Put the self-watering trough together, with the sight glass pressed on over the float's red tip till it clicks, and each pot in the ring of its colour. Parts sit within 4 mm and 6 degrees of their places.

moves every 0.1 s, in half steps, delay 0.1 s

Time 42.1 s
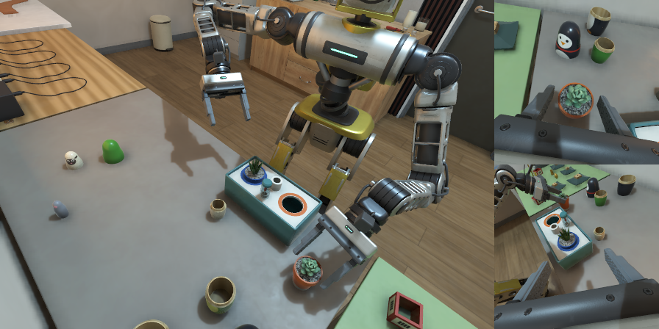C543 R499596393530561427408500461090e469558505 L544624306434563458446500584073e635616366

hold
L500498500500500500481
hold
hold
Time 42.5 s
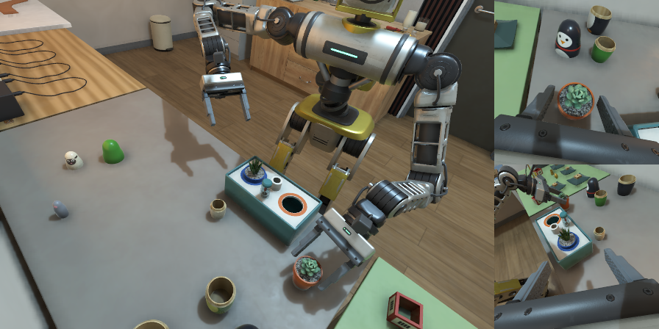C543 R499596393530561427408500461090e469558505 L543625306435563458446500584059e635617366

hold
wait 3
L500484500
L500464500
L500440500
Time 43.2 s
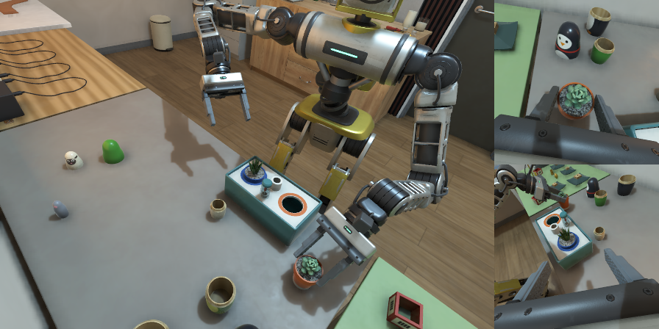C543 R499596393530561427408500461090e469558505 L543622306434563458446500584059e635616366

L500422503
L500412514500504500500e480480467
L498416530500510500500e481482471
L493442562500520500500
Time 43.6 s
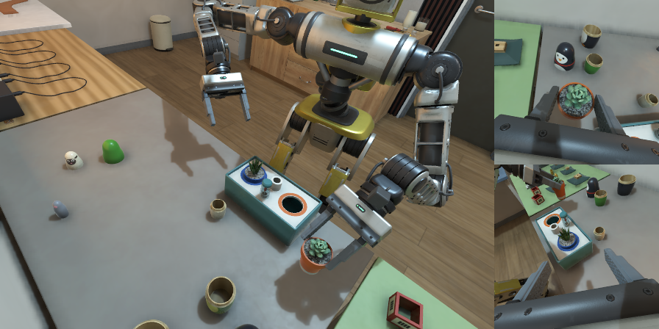C543 R499596393531561427408500461090e469558505 L543605308434563459448500585059e632613360

L491470592500528500500
L490488609500534500500
L489496610500536500500
L489500607500534500500
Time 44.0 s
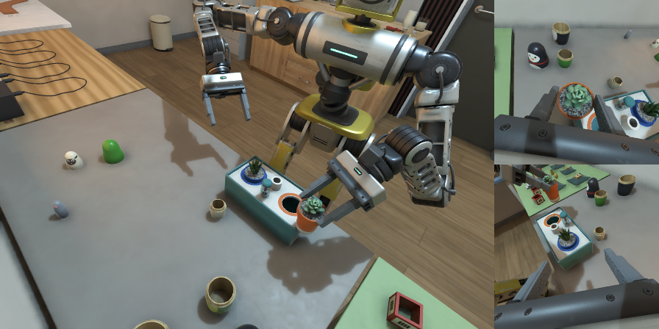C543 R499596393531561427408500461090e469558505 L541599331426563477470500595059e633612360

L491506597501530499500
L494514566500520500500e504512521
L496520537500512500500
L498514516
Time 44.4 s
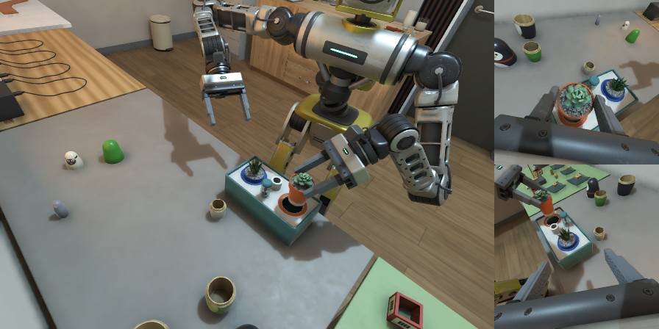C543 R499596393530561427408500461090e469558505 L540601346423563489486500599059e635615364

L500506503
hold
hold
L499516499
L497532500501500499500
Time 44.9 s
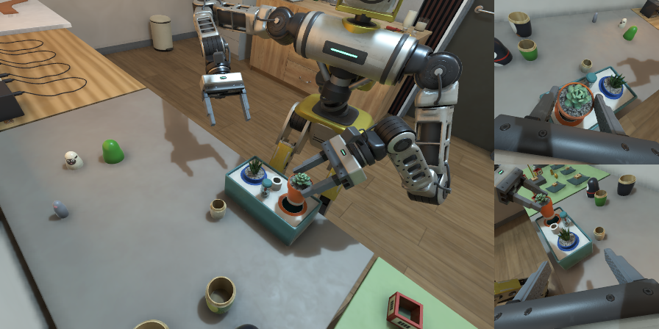C543 R499596393530561427408500461090e469558505 L540603347423563489486500599059e636615365

L499546501
L500552500
L500548500
L500540500
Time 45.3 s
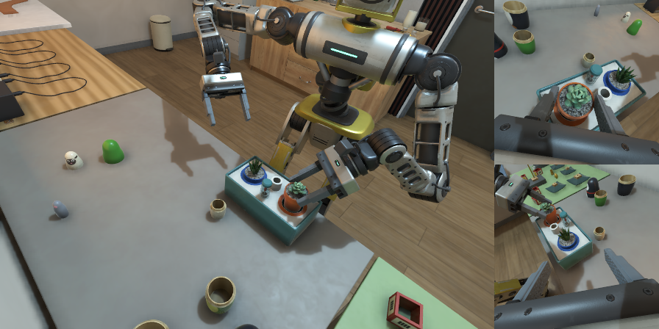C543 R499596393531561427408500461090e469558505 L539613347424564490487500599059e640617370

L500530500
L500520500
L500512500
hold
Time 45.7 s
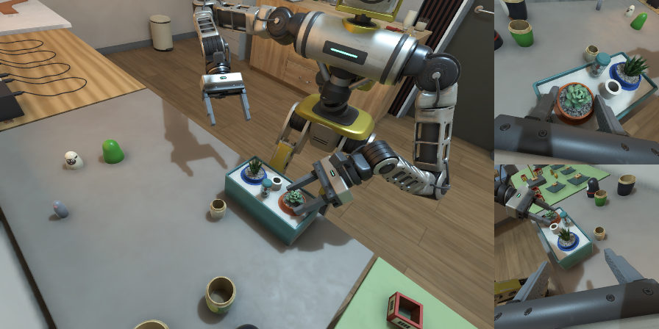C543 R499596393530561427408500461090e469558505 L539618347424564490487500599059e641618372

hold
L500502500500500500510
L500502500500500500508
hold
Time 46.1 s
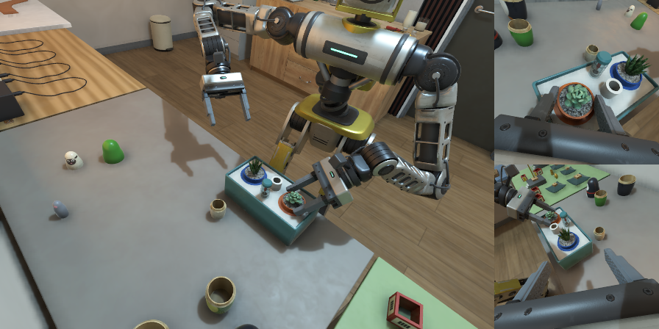C543 R499596393530561427408500461090e469558505 L539619347423563490487500599063e642618372

L500498500
hold
hold
hold
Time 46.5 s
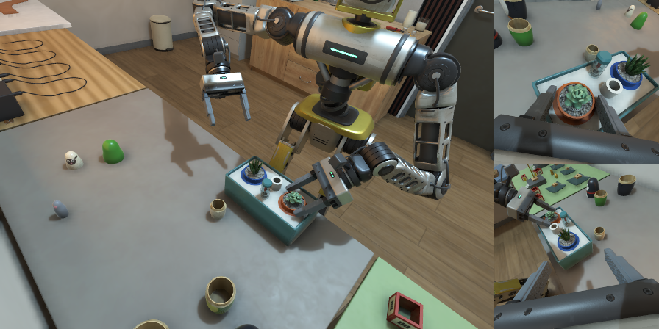C543 R499596393530561427408500461090e469558505 L539619347423563490487500599067e642618372

L503486500
L506468500
L508448500
L510430499e475488468
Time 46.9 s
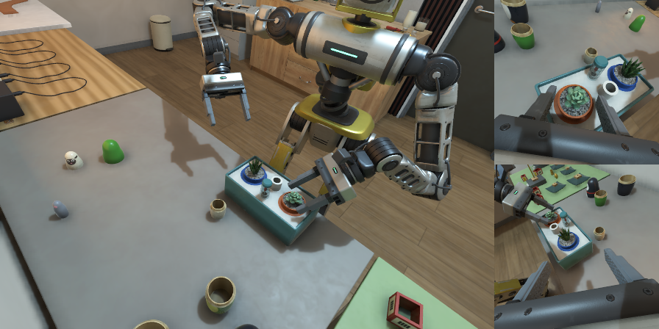C543 R499596393530561427408500461090e469558505 L540612347423563490487500599067e641617369

L510420493
L509418489
L517422483
L532434475501500499509
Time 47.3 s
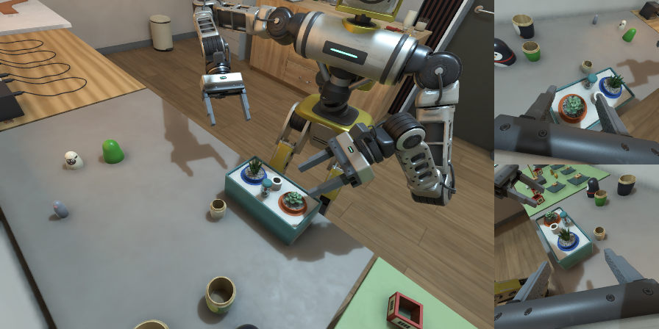C543 R499596393530561427408500461090e469558505 L542597345423563490487500599067e636614362

L556466466500502500500e530482485
L576500461500504500506e566494514
L589518465500504500500e584498533
L591522471500504500508e582498543
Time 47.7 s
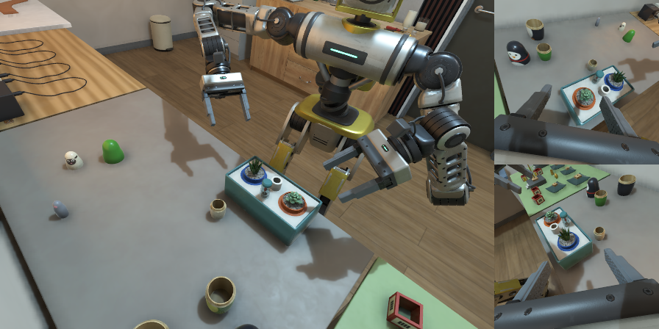C543 R499596393531561427408500461090e469558505 L559592337423564491488499599082e647609360

L587520478e571500548
L578518483500502500500
L558516489
L538512491499502499500
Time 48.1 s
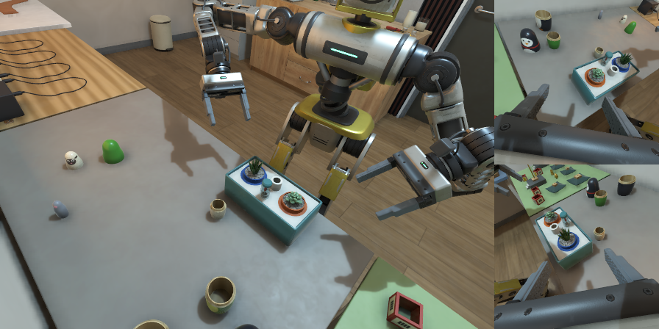C543 R499596393531561427408500461090e469558505 L574595333423563493490500600090e658609368

L519506493
hold
hold
hold
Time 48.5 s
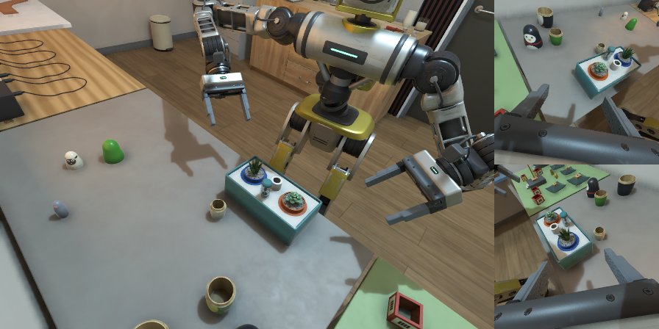C543 R499596393530561427408500461090e469558505 L578596332423564493491500600090e661609371

hold
hold
hold
hold
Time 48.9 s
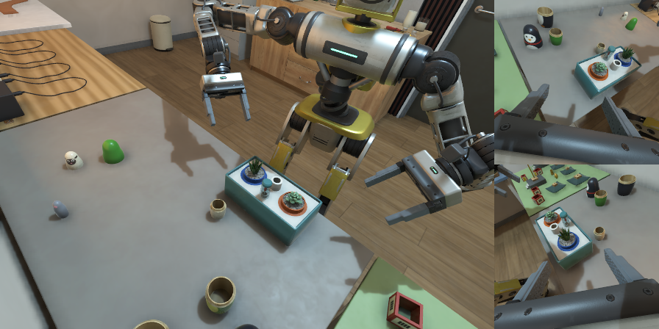C543 R499596393531561427408500461090e469558505 L578596332423564493491500600090e661609371

hold
hold
hold
hold
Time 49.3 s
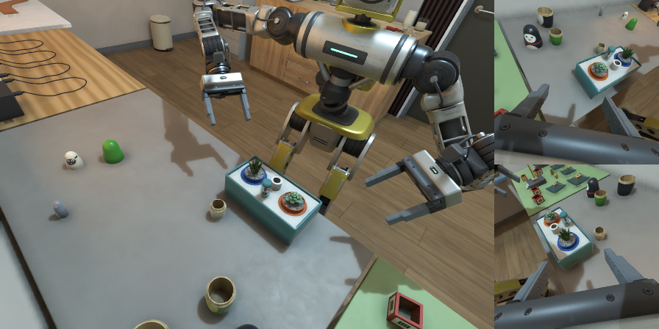C543 R499596393530561427408500461090e469558505 L578596332423564493491500600090e661609371

done
